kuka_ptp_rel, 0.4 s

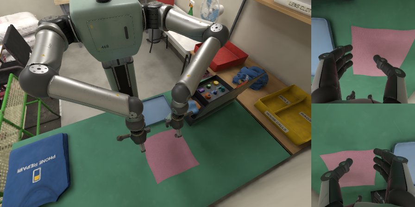R joints 95 9 -113 82 -68 9 -17, 549 -27 109, -1 0 -100, -100 0 1, 51, tips 0 -36 145, 23 34 147, 0 34 147, -23 34 146. L joints 96 29 -114 93 -69 4 -27, 542 168 105, -2 1 -100, 100 -1 -2, 51, tips 0 35 145, 23 -34 147, 0 -34 147, -23 -34 146. Torso joints 766. Base. Camera 828 -50 820, -55 21 -81, 36 93 0

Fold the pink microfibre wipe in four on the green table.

R: PTP_REL {A1 -2.19, A2 -7.22, A3 -2.73, A4 -16.55, A5 0.74, A6 5.48, A7 -7.85}
R: GRIP(51.7)
L: PTP_REL {A1 -1.94, A2 -4.06, A3 -1.40, A4 -13.65, A5 1.16, A6 4.18, A7 -8.12}
L: GRIP(51.3)
